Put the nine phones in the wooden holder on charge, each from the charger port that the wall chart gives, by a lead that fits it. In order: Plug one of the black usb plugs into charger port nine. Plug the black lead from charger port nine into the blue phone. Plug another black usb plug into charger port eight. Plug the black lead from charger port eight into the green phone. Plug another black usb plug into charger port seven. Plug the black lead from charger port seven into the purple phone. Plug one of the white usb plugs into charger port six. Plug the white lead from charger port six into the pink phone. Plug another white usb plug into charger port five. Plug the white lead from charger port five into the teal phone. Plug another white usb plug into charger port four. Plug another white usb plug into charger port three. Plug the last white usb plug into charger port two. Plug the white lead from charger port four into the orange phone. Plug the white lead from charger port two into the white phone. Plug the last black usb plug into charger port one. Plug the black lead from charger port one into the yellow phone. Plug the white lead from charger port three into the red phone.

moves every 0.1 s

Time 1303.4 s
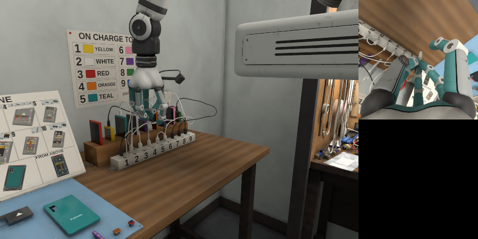C514 R470537428497599512411502455000t500494644i548484647m505505644r494509646l490499646e523391394

R449470513507521505500
R448477520507523506500
R449483527508524506500
R449489531509525506500
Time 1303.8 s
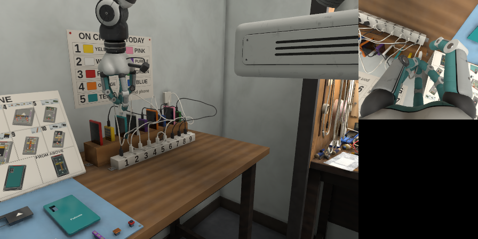C514 R448527437496597524401499487000t500494644i548484647m505505644r494509646l490499646e517395392

R450492533509526507500
R453499535507521507500
R457507535505514507500
R471520526503507503500
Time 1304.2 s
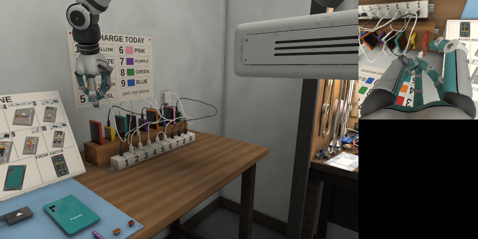C514 R427527452497594535402490517000t500494645i548484647m505505644r494510646l490499646e506409397

R485528515501501500500
R496521506
hold
hold
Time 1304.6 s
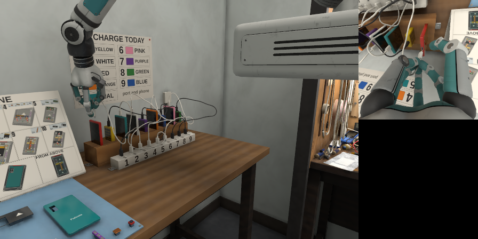C514 R422535456497593535402491518000t500494645i548484647m505505644r494510646l490499646e501418399

hold
hold
hold
hold
hold
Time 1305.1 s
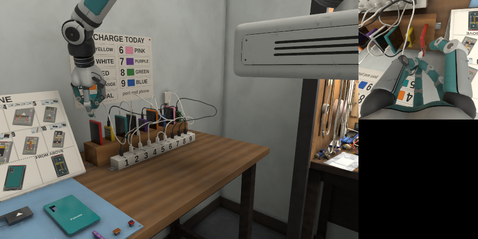C514 R423535456497593535402490517000t500494645i548484647m505505644r494510646l490499646e502418399

R501499501499495500500
R501499501498488500500
R502500502497482501500
R503500502497477501500
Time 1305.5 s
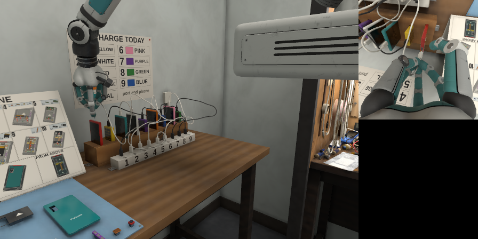C514 R422535456490594531401490498000t500494644i548484647m505505644r494510646l490499646e503417400

R503500502498472502500
R503501502499469503500
R503500501500471503500
R503500501500474503500
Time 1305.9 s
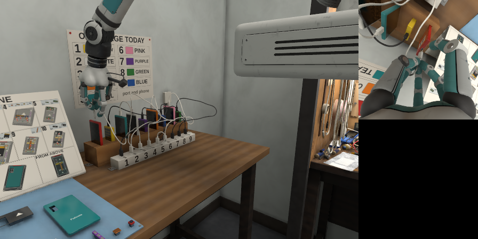C514 R423536457475594523410487457000t500494644i548484647m505505644r494510646l490499646e507413403

R502500501501479503500
R503500501501485503500
R502500500500492502500
R502499500500497501500
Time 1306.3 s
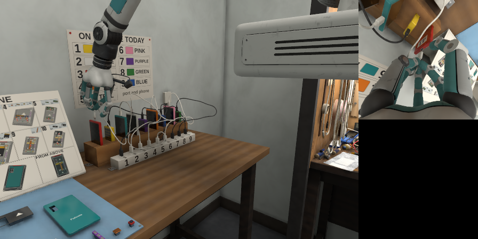C514 R423536457468593518420484442000t500494644i548484647m505505644r494510646l490499646e509411405

hold
hold
hold
hold
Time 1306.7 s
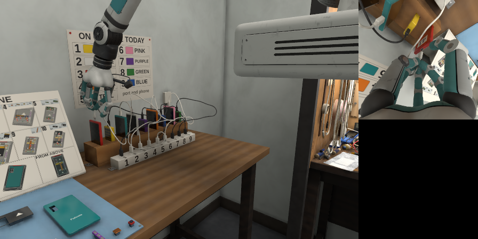C514 R423536457468593518421484441000t500494644i548484647m505505644r494510646l490499646e509411406

hold
R501500500
R501501500
R501502500
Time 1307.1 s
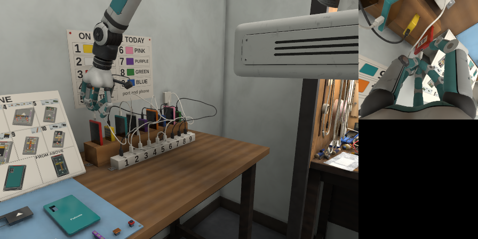C514 R423537457468593518421484441000t500494644i548484647m505505644r494510646l490499646e509411406

hold
R502501500
R502501500
R502502499
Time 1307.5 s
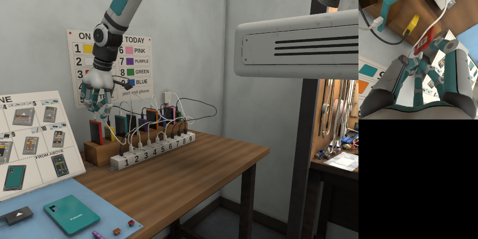C514 R423538457468593519421484441000t500494644i548484647m505505644r494510646l490499646e509412406

R502503499
R502504500
R503505500l514502491
R503506500
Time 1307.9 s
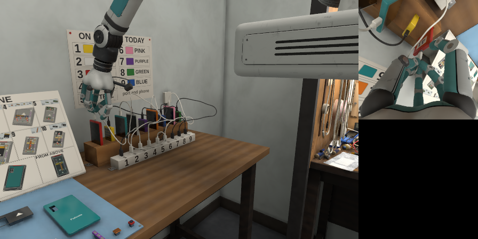C514 R423538457468593519421484441000t500494644i548484647m505505644r495510646l490499646e509412406

R503507500
R503508499
R503508497
R505509498
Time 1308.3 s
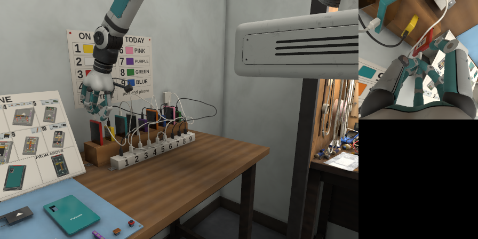C514 R423539456467593519421484441000t500495644i548484647m505506643r495510646l491499645e508413406

R506509500
R504509501t500520485
R502508500r506488491
hold
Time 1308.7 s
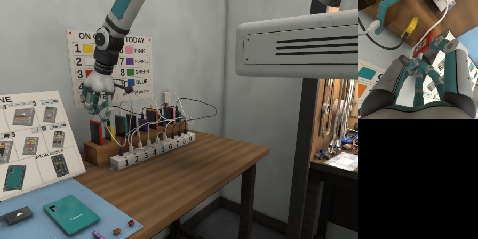C514 R423540457467593519421484441000t500495644i548484647m505506643r496510645l491500645e508413406

hold
R502504500
R502500500
R502498500
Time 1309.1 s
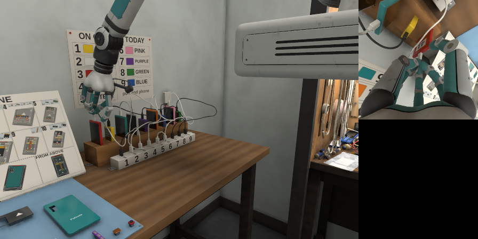C514 R423540457468593519421484441000t500496644i548484647m505506643r496510645l490500645e508413406

R502497500
hold
hold
Rt500507493m501502500r495503500l496495500
Rt500492499m504505500r495504500l495495501
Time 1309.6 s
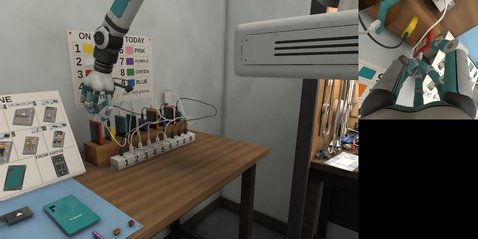C514 R423540457468593518421484441001t500495644i548484647m505507643r494511645l490500645e509413406

Rr495505500l495495500
Rt500491499m504505500r495505501l494495501
Rt500487502m504506500l493497501
Rt500485503m504507501l493498501
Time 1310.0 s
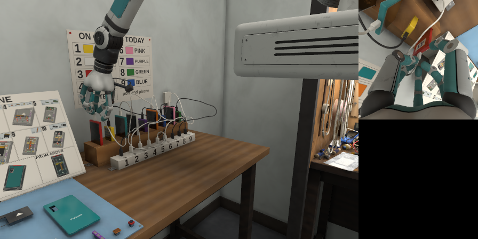C514 R423540456468593518421484441017t500486642i548484647m509512643r488517646l484495646e508413406

Rt500483504m505508502
Rt500483503m506509502
Rm506508503
Rm507509502
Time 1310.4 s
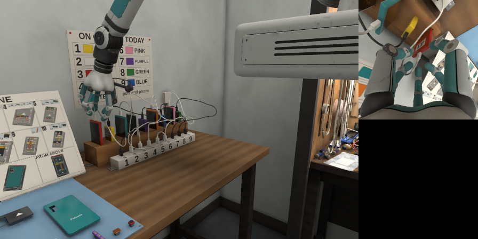C514 R423540456468593518421484441039t500465646i548484647m515521645r487518646l480493646e508413406

hold
hold
R504491500
R506483499
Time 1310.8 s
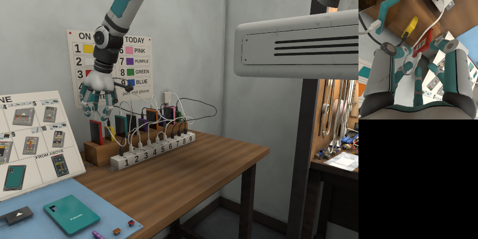C514 R424539456468593518421484441046t500463647i548484647m520527646r487518646l480493646e509412406

R508474497499500499500
R510471495498500497500
R510471495498500496500
R510477495497500495500
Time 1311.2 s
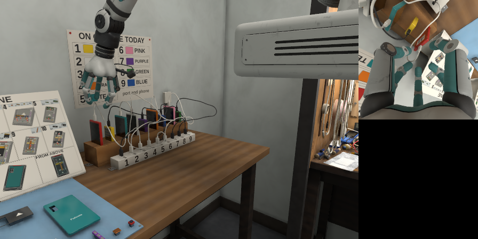C514 R427527455471594517420486442046t500463647i548484647m520528646r487518646l479493646e514404403

R507486497498500496500
hold
hold
hold
